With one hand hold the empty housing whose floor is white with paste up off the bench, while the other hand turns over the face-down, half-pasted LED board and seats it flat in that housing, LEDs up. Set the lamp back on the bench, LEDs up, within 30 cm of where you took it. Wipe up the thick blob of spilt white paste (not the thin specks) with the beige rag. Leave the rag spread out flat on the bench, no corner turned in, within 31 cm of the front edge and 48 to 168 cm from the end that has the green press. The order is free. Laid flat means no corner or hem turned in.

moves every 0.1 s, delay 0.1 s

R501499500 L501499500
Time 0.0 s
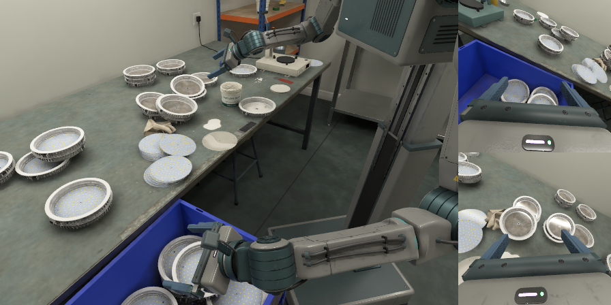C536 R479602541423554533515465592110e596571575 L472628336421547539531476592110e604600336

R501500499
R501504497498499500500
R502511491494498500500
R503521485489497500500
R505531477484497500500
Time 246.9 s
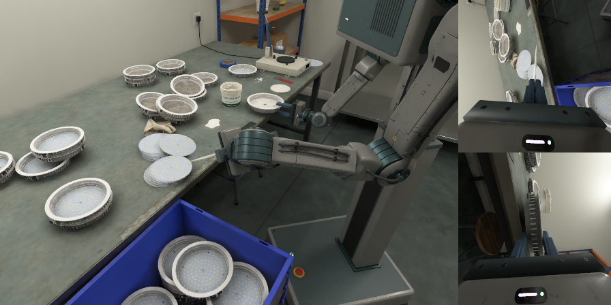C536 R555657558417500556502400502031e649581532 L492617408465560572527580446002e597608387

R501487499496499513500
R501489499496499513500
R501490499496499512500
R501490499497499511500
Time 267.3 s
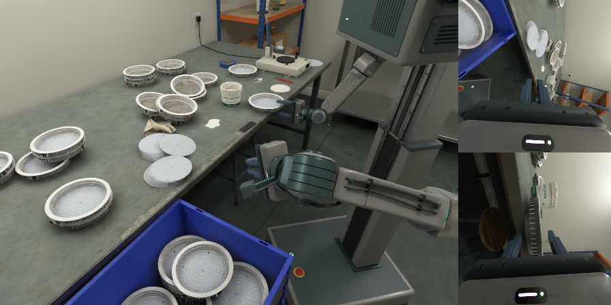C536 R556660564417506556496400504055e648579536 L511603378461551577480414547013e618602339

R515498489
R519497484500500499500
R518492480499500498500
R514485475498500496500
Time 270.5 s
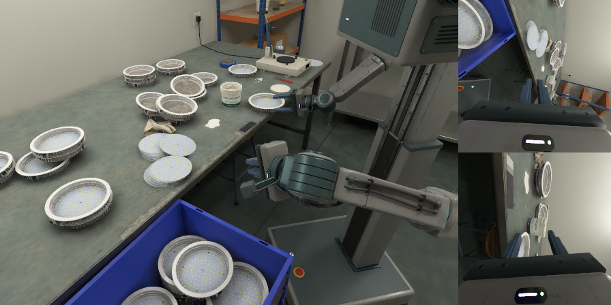C536 R546640532411522540474403498055e662570527 L511603377461551577480414547013e618602339

R436501434534463494500
R436504430540462494500
R436508429545461493500
R439512431550461493500
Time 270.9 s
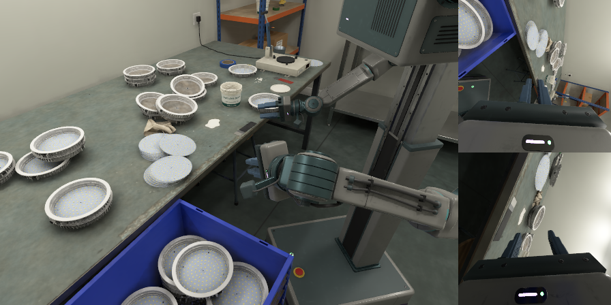C536 R526640512402519511478413456055e654581523 L511603377461551577480414547013e618602339

R441517437555462493500
R443520446559464493500
R444522458563467492500
R445522472564470492500
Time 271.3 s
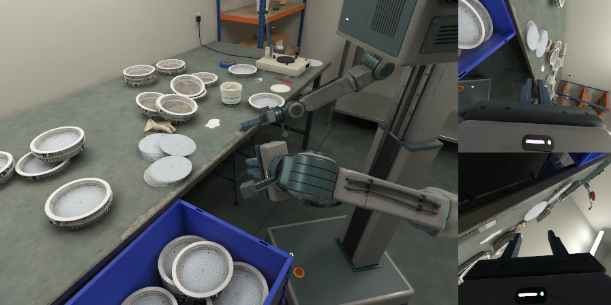C536 R507645491405527484502453412055e640593517 L511603377461551577480414547013e618602339

R445518487565474492500
R447513501564478491500
R449507513562483491500
R452500522558488491500
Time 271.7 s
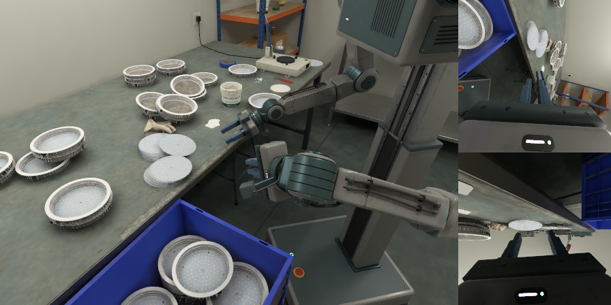C536 R488652484415549484533528410055e619604510 L511603377461551577480414547013e618602339

R455492528554492491500
R460485531549495491500
R465480532544498491500
R471478531538500492500
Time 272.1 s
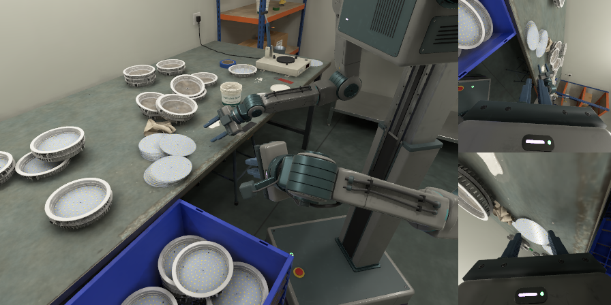C536 R475651490419559505545566440055e607607506 L511603377461551577480414547013e618602339

R477478527531501493500
R483479522524502494500
R489483517518502496500
R494488511511502497500
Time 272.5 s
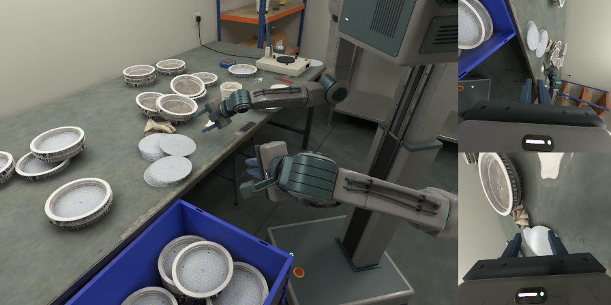C536 R466645499424559527551580468055e597609502 L511603377461551577480414547013e618602339

R497493506506501499500
hold
hold
R501499500
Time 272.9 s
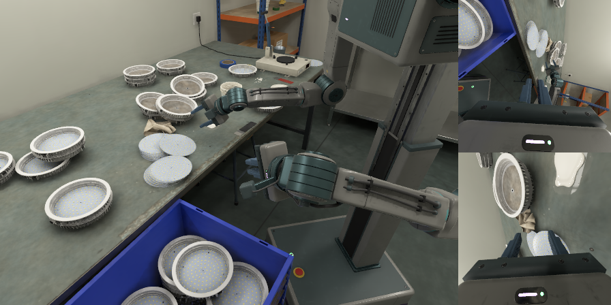C536 R464642502426557534552582476055e594609501 L511603377461551577480414547013e618602339

hold
hold
hold
hold
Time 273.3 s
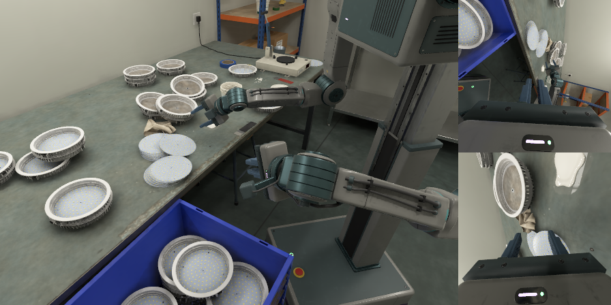C536 R464642502426557535552582476055e594609501 L511603377461551577480414547013e618602339

hold
R501498501
hold
hold
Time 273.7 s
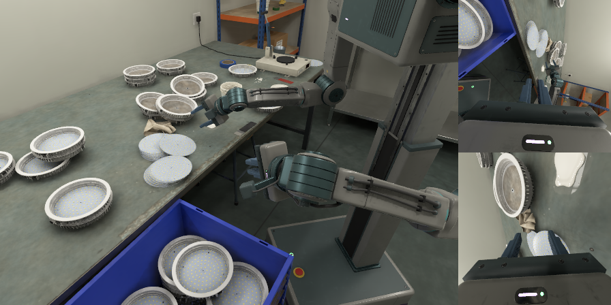C536 R464642502426557535552582476055e594609501 L511603377461551577480414547013e618602339

hold
R495503503500500499473
R486508506500499499500
R472516512499498498500
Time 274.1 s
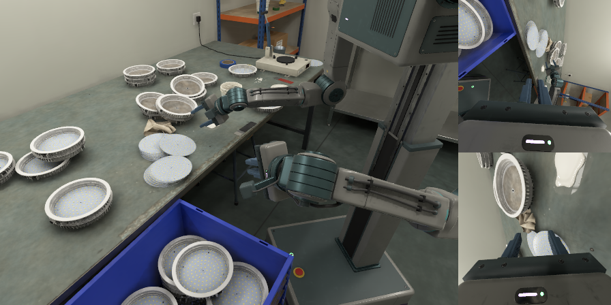C536 R464642502426557535552582476055e594609501 L511603377461551577480414547013e618602339

R460523516498497498500
R453528520498497497500
R451529520498497497500
R458528518499497497500
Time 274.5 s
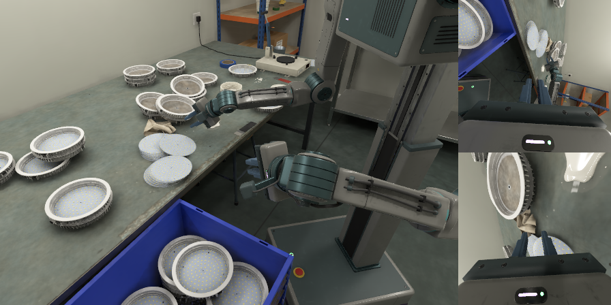C536 R451650507426560532555580476028e578608506 L511603377461551577480414547013e618602339

R467524514499498498500
R479518510
R488512506
R495507503
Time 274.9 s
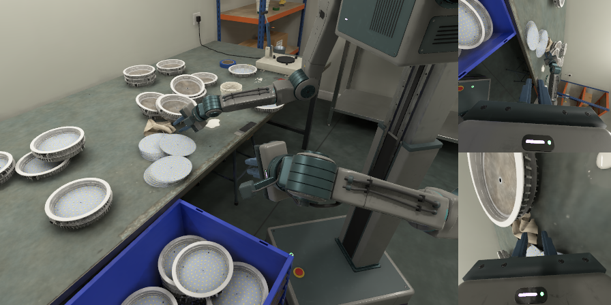C536 R440657511427562530557579477028e569607507 L511603377461551577480414547013e618602339

R498503501
hold
hold
hold
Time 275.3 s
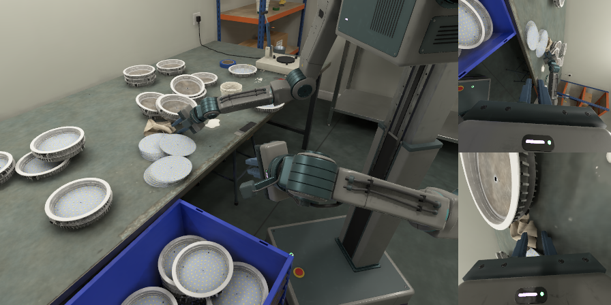C536 R439659512427562530557579477028e567606507 L511603377461551577480414547013e618602339

R499499501
R498500502
R494501503
R492501504
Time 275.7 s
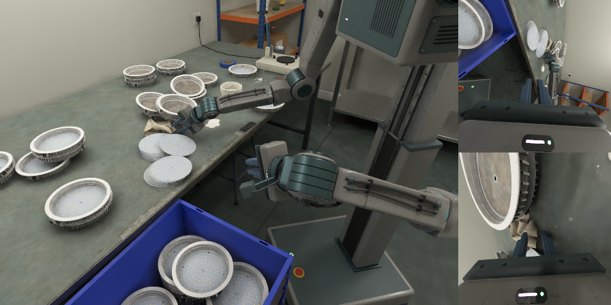C536 R438659512427562530557579477028e567606507 L511603377461551577480414547013e618602339

R488501506
R487501507
R486501507
R486500507
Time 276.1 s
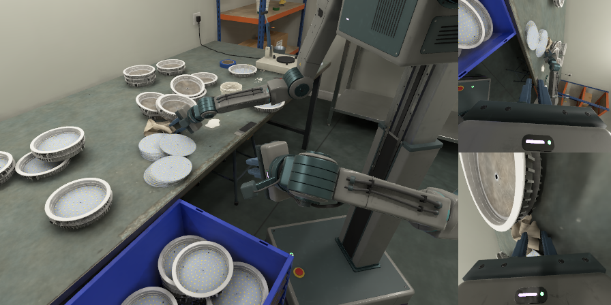C536 R436659513427562530557579477028e563605508 L511603377461551577480414547013e618602339

R488500506
R491500504
R495500503
hold
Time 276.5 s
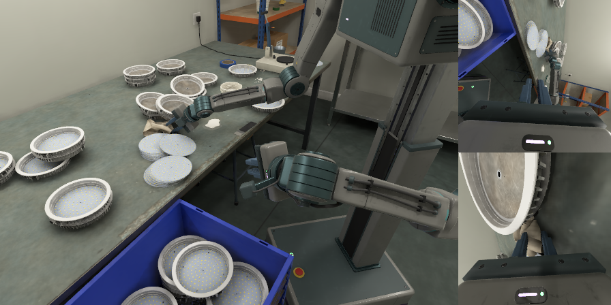C536 R432659514427562530557578477028e560604508 L511603377461551577480414547013e618602339

hold
hold
R498500501499500499490
R497501502499500497490
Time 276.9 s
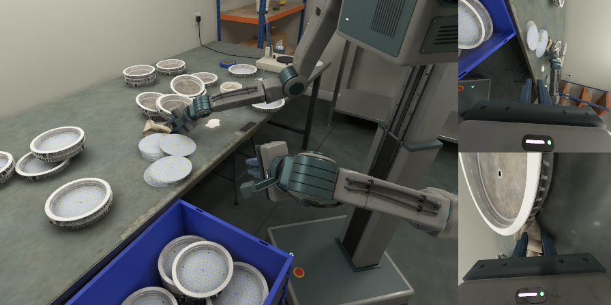C536 R432659515427562530557578477028e559604508 L511603377461551577480414547013e618602339

R495501502498500495490
R495501502498500495490
R497499501498500496491
R500498501499500498492
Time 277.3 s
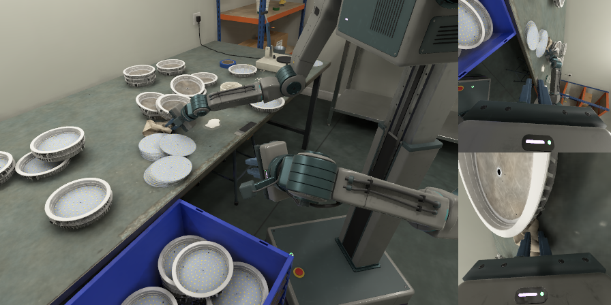C536 R430660515430566529561576475015e557603508 L511603377461551577480414547013e618602339

hold
hold
R503499500
R506499499
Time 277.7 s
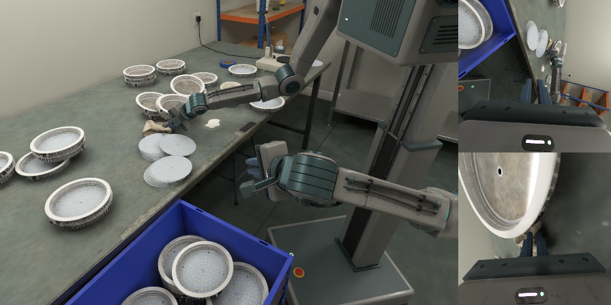C536 R430660515431567528562574475007e556603509 L511603377461551577480414547013e618602339

R512498498500500501500
R517496497501500502500
R522495497501500503500
R524495496
